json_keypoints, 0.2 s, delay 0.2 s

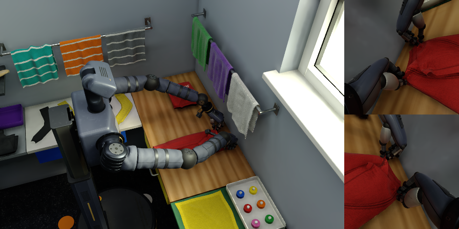R 710 -49 816, 1 0 -100, 77 64 1, 0, tips 15 37 124, 22 50 126, 3 48 125, -12 47 122, -28 49 109. L 710 98 817, 1 0 -100, -76 65 0, 0, tips 16 -39 126, 22 -54 127, 3 -53 126, -12 -47 122, -27 -48 109. Base. Camera 30 -1132 2397, 21 65 -73, 95 -32 -1
{"right": {"points": [709.1, -49.3, 935.7, 702.2, -55.5, 815.6, 717.6, -42.7, 815.8], "thumb": [15.5, 37.4, 123.6], "index": [21.6, 50.3, 125.6], "middle": [2.8, 48.1, 125.3], "ring": [-12.3, 47.2, 122.0], "little": [-27.8, 49.2, 109.4]}, "left": {"points": [709.1, 98.2, 936.7, 702.2, 104.8, 816.6, 717.5, 91.9, 816.7], "thumb": [15.7, -39.0, 125.6], "index": [21.6, -53.9, 126.7], "middle": [3.0, -53.4, 125.7], "ring": [-12.1, -47.1, 122.1], "little": [-27.1, -48.4, 109.2]}, "base": [0.0, 0.0, 0.000]}

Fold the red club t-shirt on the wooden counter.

{"right": {"points": [706.1, -50.2, 936.5, 700.1, -56.4, 816.4, 715.7, -43.4, 816.7], "thumb": [20.5, 76.2, 102.7], "index": [18.6, 27.4, 113.6], "middle": [5.0, 36.7, 118.5]}, "left": {"points": [707.3, 99.2, 939.5, 701.4, 105.8, 819.4, 716.7, 92.9, 819.6], "thumb": [21.2, -83.2, 100.1], "index": [18.4, -27.4, 113.5], "middle": [4.8, -40.6, 119.0], "ring": [-12.1, -47.9, 122.0], "little": [-27.0, -48.4, 109.1]}}
